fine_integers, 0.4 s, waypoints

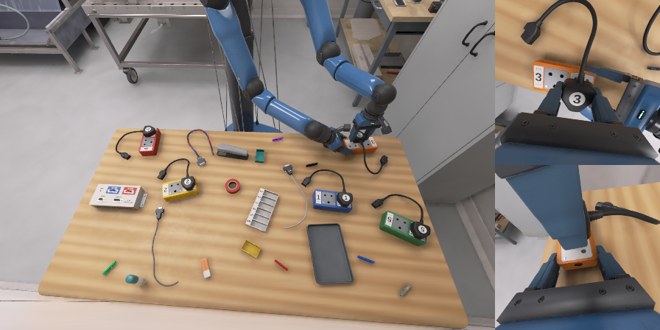R 642 55 882, 40 70 -59, 87 -50 0, 70. L 661 80 943, 3 -1 -100, -50 -87 0, 54. Base. Camera 879 -651 1701, -44 30 -85, 59 81 -3
64193,5548,88218,-21251,-12316,-10822,6952,66135,8032,94312,30298,-8067,459,5393,0,0,0

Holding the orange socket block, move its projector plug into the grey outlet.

64139,5514,88077,-21242,-12328,-10815,5957,68494,12145,93918,30304,-8038,489,4413,-5,14,2
